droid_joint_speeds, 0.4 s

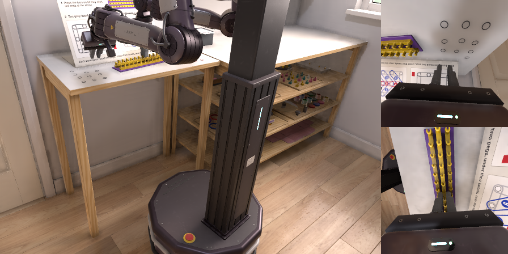R joints 9 -3 -39 91 19 -100 110, 427 11 847, 1 1 -100, 100 0 1, 8. L joints -27 5 10 121 -30 -48 16, 442 234 875, 66 -14 -74, 20 98 0, 14. Torso joints 801. Base. Camera -565 760 1216, 58 -63 -51, -71 -70 7

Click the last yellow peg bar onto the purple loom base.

[0.00, -0.01, 0.01, -0.02, 0.00, 0.02, -0.01, 1.00, 0.00, 0.00, 0.00, 0.00, 0.00, 0.00, 0.00, 0.87, 0.000, 0.000, 0.000, 0.000]
